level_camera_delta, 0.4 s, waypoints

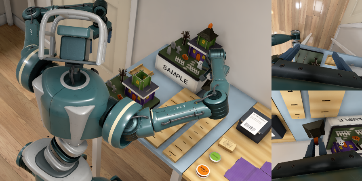R 466 1156 1264, 23 90 36, -85 0 53, 13. L -71 1158 1440, 0 100 0, 69 0 73, 110. Base. Camera 1320, 6 71 70, 100 -9 0

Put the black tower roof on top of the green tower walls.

R358468489499510501487 L500500500 B500500500
